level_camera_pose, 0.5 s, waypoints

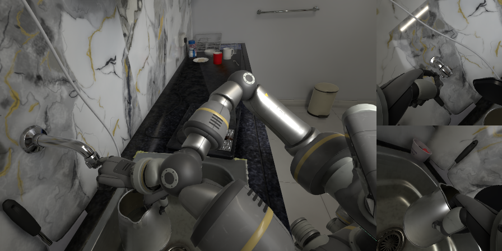R -126 534 345, -2 100 1, -99 -2 -11, 0, tips 12 32 104, 15 44 104, 3 42 105, -11 42 103, -23 56 91. L -197 346 304, -54 82 18, 78 57 -26, 0, tips 28 -65 79, 24 -94 102, 4 -34 54, -8 -32 49, -18 -31 46. Camera 588, -4 56 83, 100 7 0
R469633336498600501401498489000t500500500i500500500m500500500r500500500l500500500 L451587326446582518578557474000t500500500i500500500m500500500r500500500l500500500

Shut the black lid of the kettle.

R482622345493600501400493493000t501530484i502486493m501493497r501493497l501499500 L460579318i501502500r500501500l501500500
